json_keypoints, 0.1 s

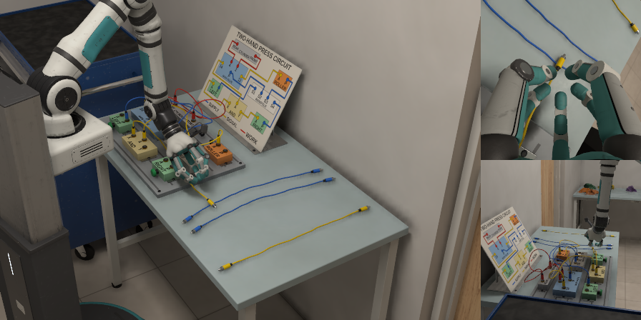R 411 -177 80, 2 -71 -70, -95 22 -24, 28, tips 0 -22 146, 21 -7 147, 13 18 146, -13 17 147, -22 -7 147. Base. Camera -770 -1561 1346, 58 59 -55, 71 -70 0
{"arm": {"points": [408.7, -92.1, 164.3, 433.7, -182.4, 85.5, 388.3, -172.1, 73.9], "thumb": [0.0, -22.3, 146.5], "index": [21.2, -6.7, 146.7], "middle": [13.1, 17.6, 146.2], "ring": [-12.8, 17.5, 146.8], "little": [-21.6, -6.7, 146.7]}, "base": [0.0, 0.0, 0.000]}

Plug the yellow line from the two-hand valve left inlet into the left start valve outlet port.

{"arm": {"points": [409.5, -97.5, 148.8, 433.5, -187.3, 69.2, 387.7, -177.5, 58.7], "thumb": [0.0, -22.4, 146.5], "index": [21.5, -6.8, 146.8], "middle": [13.4, 17.8, 146.3], "ring": [-12.9, 17.8, 146.9], "little": [-21.6, -6.7, 146.1]}, "base": [0.1, -0.2, 0.000]}
